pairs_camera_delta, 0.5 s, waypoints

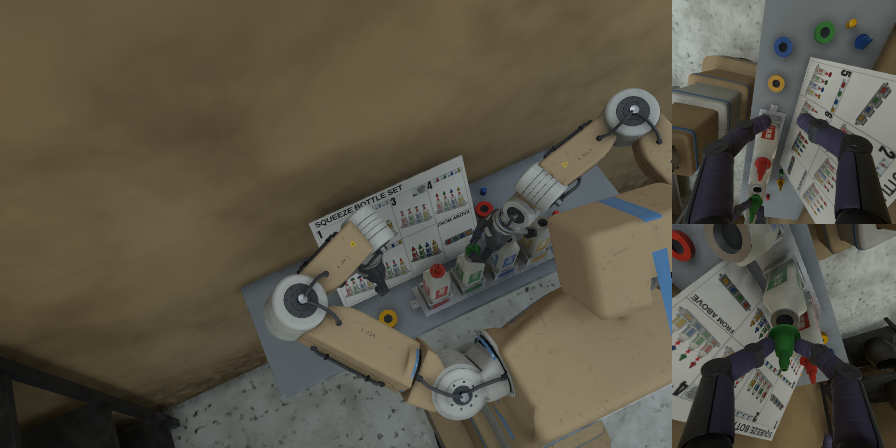R 329 56 1359, -22 39 90, -12 90 -42, 18, tips 0 -17 146, 0 17 147. L 81 131 1300, 13 44 89, -62 -67 41, 27, tips 0 22 146, 0 -21 147. Base. Camera 2286, -13 -44 -89

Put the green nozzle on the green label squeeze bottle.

R: position x=+1 y=+4 z=+8 rotation rx=-0.1 ry=-0.2 rz=-0.2 grip=-15 thumb thumb_x=+0 thumb_y=+5 thumb_z=-2 index index_x=+0 index_y=-7 index_z=-2 | L: position x=+0 y=+0 z=+0 grip=-1 thumb thumb_x=+0 thumb_y=-1 thumb_z=+0 index index_x=+0 index_y=+1 index_z=+0 | base forward=+0 left=+0 turn_left=+0.0
